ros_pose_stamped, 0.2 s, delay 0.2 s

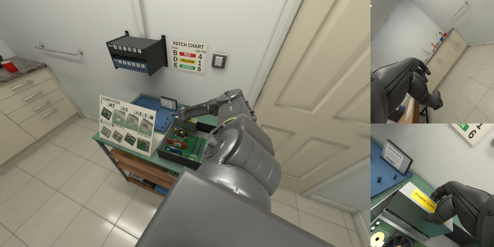R 419 -659 131, 12 -16 -98, 17 -97 17, 34, tips 12 15 105, 18 62 105, 3 62 105, -11 62 103, -23 72 93. L 530 299 378, 41 8 -91, -90 15 -40, 28, tips 13 -11 91, 13 -67 92, 5 -36 62, -8 -34 55, -18 -33 50. Base. Head -60 46. Camera 94 -73 774, 34 -60 -72, -87 -50 0
right_pose: {position: {x: 0.4186, y: -0.6586, z: 0.1309}, orientation: {x: 0.991, y: 0.091, z: 0.054, w: 0.083}}
right_gripper: {position: 0.0345}
right_thumb: {thumb_x: 0.0120, thumb_y: 0.0146, thumb_z: 0.1047}
right_index: {index_x: 0.0177, index_y: 0.0616, index_z: 0.1054}
right_middle: {middle_x: 0.0034, middle_y: 0.0618, middle_z: 0.1053}
right_ring: {ring_x: -0.0111, ring_y: 0.0624, ring_z: 0.1025}
right_little: {little_x: -0.0232, little_y: 0.0721, little_z: 0.0926}
left_pose: {position: {x: 0.5305, y: 0.2986, z: 0.3780}, orientation: {x: -0.643, y: 0.735, z: -0.108, w: 0.187}}
left_gripper: {position: 0.0280}
left_thumb: {thumb_x: 0.0133, thumb_y: -0.0111, thumb_z: 0.0910}
left_index: {index_x: 0.0129, index_y: -0.0672, index_z: 0.0918}
left_middle: {middle_x: 0.0054, middle_y: -0.0362, middle_z: 0.0624}
left_ring: {ring_x: -0.0083, ring_y: -0.0341, ring_z: 0.0552}
left_little: {little_x: -0.0180, little_y: -0.0325, little_z: 0.0503}
base: {forward: 0.0000, left: 0.0000, turn_left: 0.000}
head: {pan: -1.051, tilt: 0.799}

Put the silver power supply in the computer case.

right_pose: {position: {x: 0.4215, y: -0.6602, z: 0.1249}, orientation: {x: 0.990, y: 0.091, z: 0.059, w: 0.085}}
right_gripper: {position: 0.0197}
right_thumb: {thumb_x: 0.0155, thumb_y: 0.0556, thumb_z: 0.0876}
right_index: {index_x: 0.0168, index_y: 0.0394, index_z: 0.0984}
right_middle: {middle_x: 0.0039, middle_y: 0.0489, middle_z: 0.1006}
right_ring: {ring_x: -0.0103, ring_y: 0.0563, ring_z: 0.1013}
right_little: {little_x: -0.0234, little_y: 0.0733, little_z: 0.0922}
left_pose: {position: {x: 0.5304, y: 0.2990, z: 0.3779}, orientation: {x: -0.643, y: 0.735, z: -0.108, w: 0.187}}
left_gripper: {position: 0.0285}
left_thumb: {thumb_x: 0.0125, thumb_y: -0.0105, thumb_z: 0.0911}
left_index: {index_x: 0.0127, index_y: -0.0673, index_z: 0.0918}
left_middle: {middle_x: 0.0054, middle_y: -0.0362, middle_z: 0.0625}
left_little: {little_x: -0.0178, little_y: -0.0325, little_z: 0.0504}
head: {pan: -1.049, tilt: 0.799}
